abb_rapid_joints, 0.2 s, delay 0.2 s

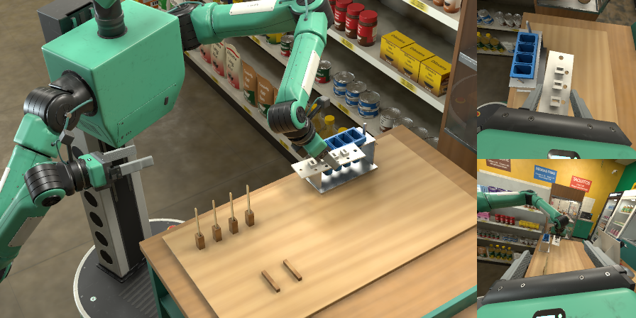R joints 10 51 28 132 -59 65 -47, 425 -283 375, 39 92 -7, 86 -34 38, 110. L joints 107 20 -109 93 -100 100 133, 646 143 186, 25 51 -82, 89 -45 0, 57. Torso joints 636. Base. Camera 1349 -999 1316, -51 57 -64, 78 63 -5
T_ROB_R: MoveAbsJ [10.5,51.4,27.6,131.5,-59.3,64.6,-46.8], vmax, fine, tool0;
T_ROB_R: g_MoveTo 110.0;
T_ROB_L: MoveAbsJ [106.8,19.7,-109.1,92.6,-100.0,100.2,132.7], vmax, fine, tool0;
T_ROB_L: g_MoveTo 57.0;
Set_torso [635.9];
Set_base [0.0,0.0,0.0];

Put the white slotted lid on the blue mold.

T_ROB_R: MoveAbsJ [10.3,51.2,27.6,131.6,-59.3,64.7,-47.0], vmax, fine, tool0;
T_ROB_L: MoveAbsJ [107.8,19.5,-110.6,91.3,-96.9,101.2,136.5], vmax, fine, tool0;
T_ROB_L: g_MoveTo 51.3;
Set_torso [637.4];
